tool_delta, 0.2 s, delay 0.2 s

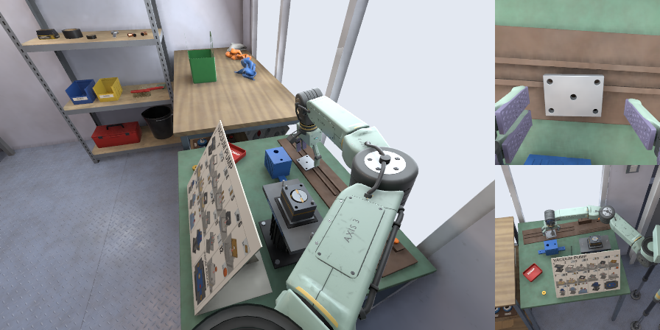R 246 521 635, 21 97 9, 37 1 -93, 96. Base. Head 0 42. Camera 586, 0 67 74, 100 0 0

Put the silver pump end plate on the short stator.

R497495527497499501500 B500500500
